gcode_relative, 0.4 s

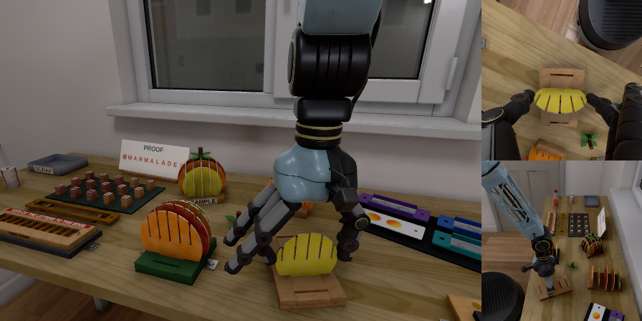R 421 -436 67, 0 0 -100, 3 100 0, 95, tips 0 -63 176, 30 116 165, 0 56 178, -30 117 163. Camera 87 -297 344, 93 -10 -34, -11 -99 0

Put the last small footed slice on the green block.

G91 G1 X0.1 Y-0.1 Z12.3 A0.0 B0.0 C0.0 S80.5
M100 (index) 0.0 -4.5 3.5
M100 (ring) 0.0 -3.1 1.2
